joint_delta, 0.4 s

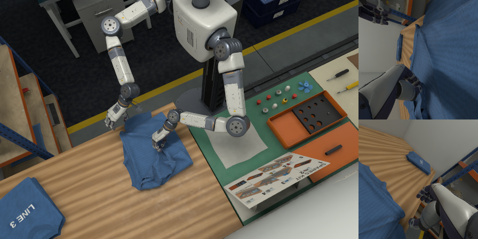R joints 85 6 -110 80 39 -62 93, 631 65 954, 14 1 -99, 99 8 14, 59, tips 15 10 124, 21 84 125, 4 84 125, -13 85 121, -28 87 109. L joints 31 52 -69 110 -2 -63 35, 513 272 844, 27 50 -82, -88 47 0, 0, tips 17 -47 121, 16 -60 126, 4 -51 123, -12 -49 122, -27 -52 110. Torso joints 788. Base. Camera 655 737 2201, -22 -36 -91, -81 58 -4

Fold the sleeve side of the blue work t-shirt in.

R500500500500500500500501t500500500i500500500m500500500r500500500l500500500 L499499500499499501501535t498527503i505486499m500481502r500482500l500480499 B500500500
